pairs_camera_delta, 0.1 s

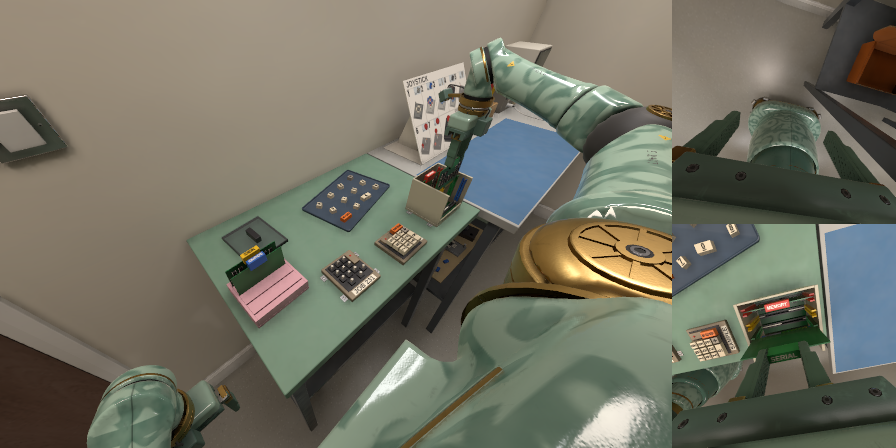R 310 -171 649, 0 72 70, 74 -47 48, 39. L -238 372 444, 0 72 70, 72 -48 50, 110. Base. Head -44 44. Camera 1357, 0 -72 -70

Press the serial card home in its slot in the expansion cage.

R: position x=+0 y=+11 z=+11 rotation rx=+0.0 ry=-0.1 rz=+0.1 grip=-10 | L: position x=+0 y=+0 z=+0 | base forward=+0 left=+0 turn_left=+0.0 | head pan=+0.1 tilt=+0.0
